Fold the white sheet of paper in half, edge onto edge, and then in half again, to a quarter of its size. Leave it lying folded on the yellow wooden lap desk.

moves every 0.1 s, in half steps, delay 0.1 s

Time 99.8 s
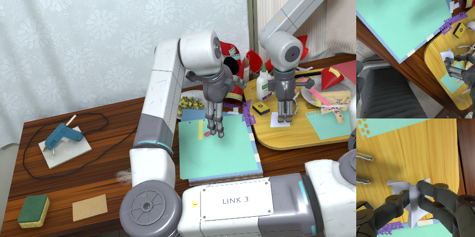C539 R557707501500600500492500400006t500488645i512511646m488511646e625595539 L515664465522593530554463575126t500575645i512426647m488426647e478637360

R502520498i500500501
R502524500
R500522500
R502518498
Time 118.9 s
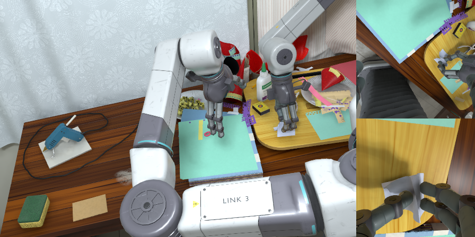C539 R558712497505598482523481405007t500488643i512513645m488512645e627606543 L515664465522593530554463575126t500575645i512426647m488426647e478637360

Rt500503500i500497500m500497500
Rt500503499i500497499
R502498500502500500500t500503499i500497499m500497499
Ri500498500m500498500
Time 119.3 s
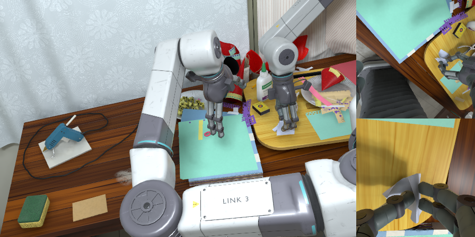C539 R558712496504599484523484404002t500491643i512510645m488509645e627604542 L515664465522593530554463575126t500575645i512426647m488426647e478637360

Rt500500501i500499500m500499500
Rt500499501i500500501m500500501
Rm500501501
Rt500499501i500501501
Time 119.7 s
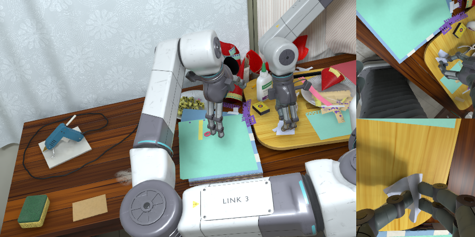C539 R558712497504599485523484404003t500490644i512510645m488509645e627604542 L515664465522593530554463575126t500575645i512426647m488426647e478637360

hold
hold
hold
Rt500499500
R500496498500496502500
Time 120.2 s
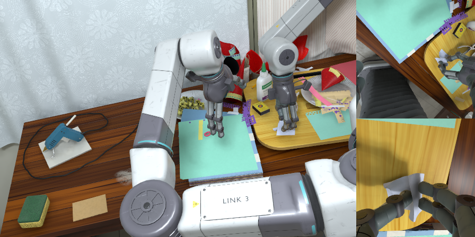C539 R558712497504599485523484404004t500489645i512511646m488510646e627604542 L515664465522593530554463575126t500575645i512426647m488426647e478637360

R500490498502482504500
R502484498504468506500
R502484498506456508500
R502488498508450510500
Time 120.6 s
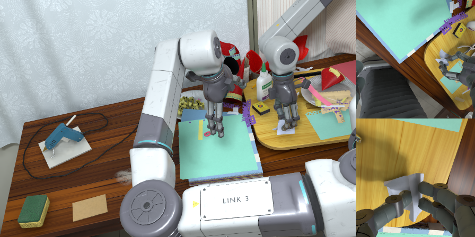C539 R558710497503599487535486407005t500488645i512511646m488510646e627603542 L515664465522593530554463575126t500575645i512426647m488426647e478637360

R502492500510446514500e504498500
R504492500510446514500e510500502
R504492500510448514500e512500502
R504492500512448518500
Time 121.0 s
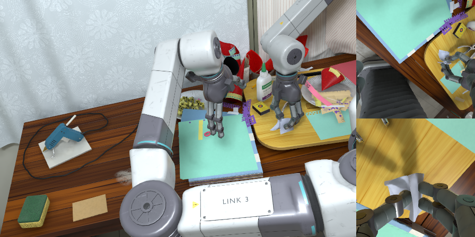C539 R558709497498600494569497427005t500488645i512511646m488510646e629602542 L515665464522593530554463575126t500575645i512426647m488426647e478637360

R504494500512450522500
R504494500514454526500
R508496502515458530500
R510498504515462536500
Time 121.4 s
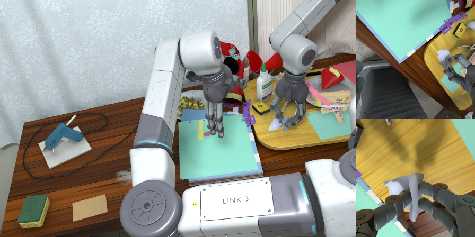C539 R558708497484599500590515458005t500488645i512511646m488510646e635601542 L515664465522593530554463575126t500575645i512426647m488426647e478637360

R508498504515468542500e584532504
R508498502513474546500e600550500
R510500504511480548500e616570490
R510502504511484550500e626586476
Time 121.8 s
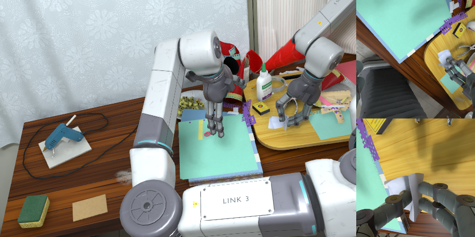C539 R559708499454589502588545484005t500488645i512511646m488510646e653608542 L515664465522593530554463575126t500575645i512426647m488426647e478637360

R510504504509488542500e611580468
R512504506507490534500e611592448
R508504502505492528500e607606432
R512508502505494526500e589588428
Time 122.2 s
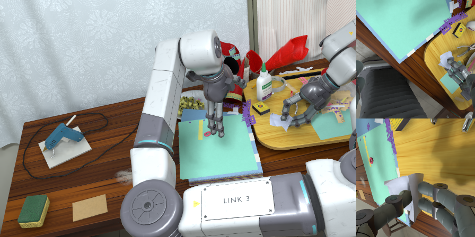C539 R560709500429570501570571496005t500488645i512511646m488510646e680628534 L515664465522593530554463575126t500575645i512426647m488426647e478637360

R514512504502496522500e563556441
R516512506502500514500
R510506504
R504498500500500502500
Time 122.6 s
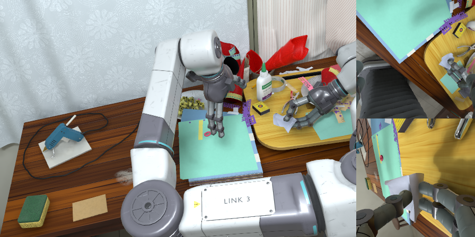C539 R563711501419558501558581499005t500488645i512511646m488510646e695642521 L515665465522593530554463576126t500575645i512426647m488426647e478637360

hold
hold
R504498498500500490500i500501501m500501501e488500508
R508500496500500480500t500498501i500502501m500503501e482496516
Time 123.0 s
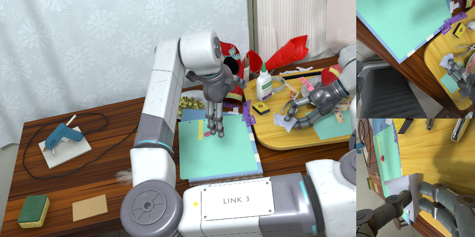C539 R563712501418557500557582499005t500488645i512511646m488510646e696642520 L515664465522593530554463575126t500575645i512426647m488426647e478637361

R508502496499500474500t500492501i500508501m500509501e467480535
R508502498499500470500t500497500i500503500m500504500e447458553
R508498500501500470500t500493500i500507500m500507500
R508498500501500470500t500494500i500506500m500506500e397394576
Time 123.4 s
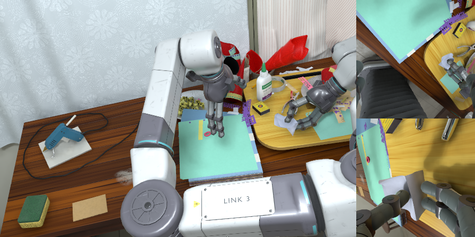C539 R564713501430571500571570499016t500483646i512516647m488516647e690638526 L515664465522593530554463575126t500575645i512426647m488426647e478637360

R506498500499500470500e387384566
R504498500499500470500e399410548
R502500496499500466500e393428534
R502500498501500458500
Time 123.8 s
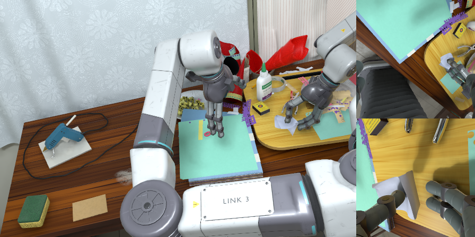C539 R566714501447585500585553499027t500477646i512521647m488521647e670619539 L515665465522593530554463576126t500575645i512426647m488426647e478638361

R500500496499500452500
R498504496499500450500
R498504496499500456500
R498504498499498460500
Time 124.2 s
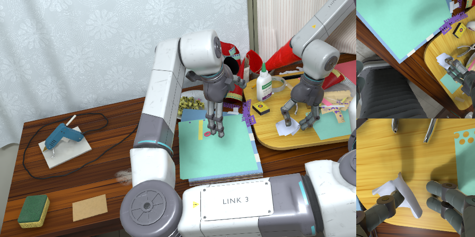C539 R567715501479598500598521499027t500477646i512522647m488522647e644603542 L515664465522593530554463576126t500575645i512426647m488426647e478637361

R500502498499500470500
R498502498500500478500
R500500498500500488500
hold
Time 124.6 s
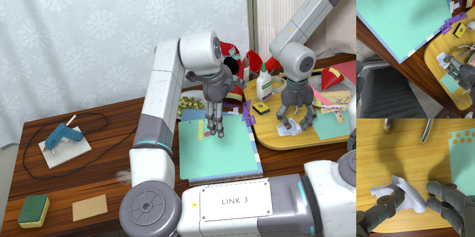C539 R567716501503600500600497499027t500477646i512522647m488522647e628600541 L515664465522593530554463575126t500575645i512426647m488426647e478637361

hold
R502500498500500500500
R500498498500500492500
R496498498500500482500t500499500
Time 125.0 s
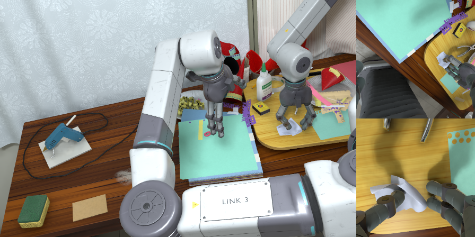C539 R567716501504600500600496499027t500477645i512522647m488522647e627600541 L515664465522593530554463575126t500575645i512426647m488426647e478637361

R496500496500500484500
hold
R502502498
hold
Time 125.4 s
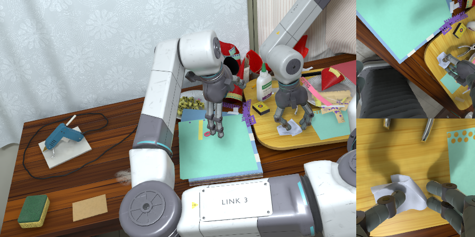C539 R566716500514599500599486499026t500478645i512522647m488522647e621600540 L515665465522593530554463575126t500575645i512426647m488426647e478638361

R506500500t500497501
R508500500
R510500500t500497501
R512502500
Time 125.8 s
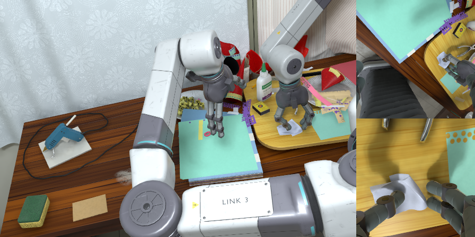C539 R566716500513599500599487499028t500477645i512522647m488522647e621600540 L515664464522593530554463575126t500575645i512426647m488426647e478638361

R512502502
R514500502
R512500502t500500501
R510500502
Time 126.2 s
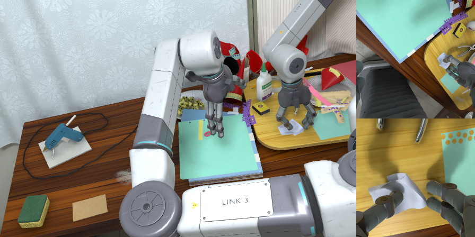C539 R568716501513599500599487499029t500475645i512522647m488522647e623600540 L515664464522593530554463575126t500575645i512426647m488426647e478638361

R508500500
Rt500501501
Rt500501500
R504502500
hold
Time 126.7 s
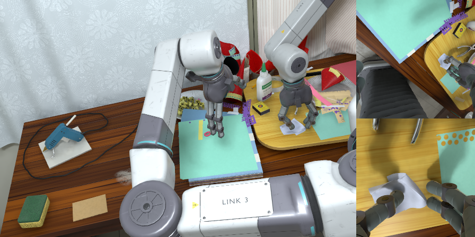C539 R569716501513599500599487499028t500477646i512522647m488522647e624600540 L515664464522593530554463575126t500575645i512426647m488426647e478638361

R504502500500494506500
R504502502500486516500
R504502504498482524500
R506504504498482524500
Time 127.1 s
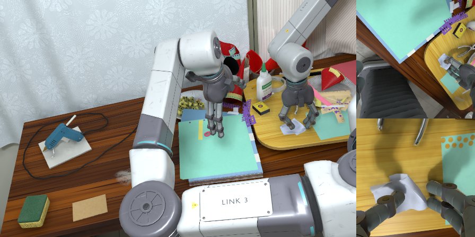C539 R569717501506600500600494506027t500477646i512522647m488522647e627600541 L515664464522593530554463575126t500575645i512426647m488426647e478638361

R504502502500488516500
hold
R500500498500498502500i500501500
Rm500501500
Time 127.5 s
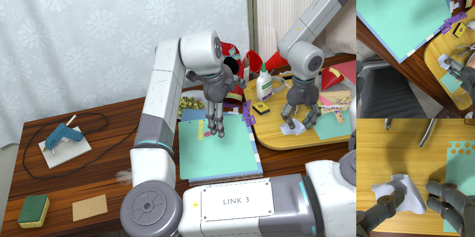C539 R570717502496600500599504513027t500477646i512522647m488522647e635601542 L515664464522593530554463575126t500575645i512426647m488426647e478638361

R500500500500500500500t500499500
R502500500500500496500
R502498498500500492500t500502499i500499500m500499500
R504496498t500503499
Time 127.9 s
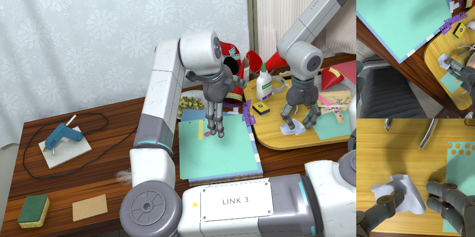C539 R570717502498600499599502513028t500477646i512522646m488522646e635601542 L515664465522593530554463575126t500575645i512426647m488426647e478638361

R508496500502500498500t500506498i500497499m500496499
R510498500t500506499i500496499m500496499
R508498498t500502501i500497500m500497500
R506498498t500501502i500497501m500497501
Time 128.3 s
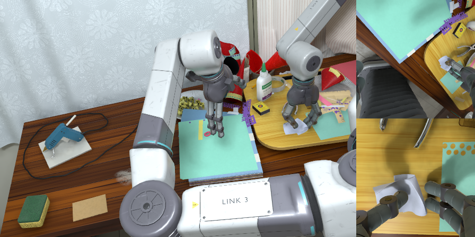C539 R571717502500600500599500513019t500483644i512519646m488518646e634601542 L515664465522593530554463575126t500575645i512426647m488426647e478638361

R506496500t500501500i500499500m500499500
Rt500506498i500496499m500496499
Rt500507498i500495499m500495499
hold
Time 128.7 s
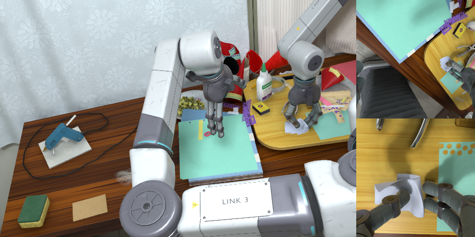C539 R572717502499600500599501513013t500485644i512516646m488516646e635601542 L515664465522593530554463575126t500575645i512426647m488426647e478638361

hold
Rt500501500
hold
R500498498t500499500i500499500m500501500
R498498498500502498500t500498501i500501501m500502501
R496498498t500491501i500506501m500508501
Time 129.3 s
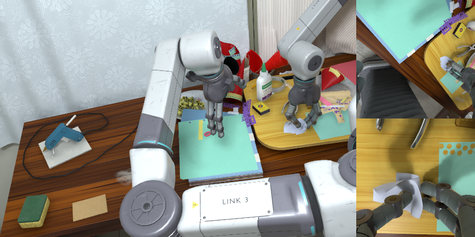C539 R572717502500600500599500513009t500487644i512514646m488513646e635601542 L515664465522593530554463575126t500575645i512426647m488426647e478638361

R494498498500500500500t500495501i500502500m500503501
R494496496t500490501i500507500m500507500
R496494496t500492501m500505500
R498486498t500492500
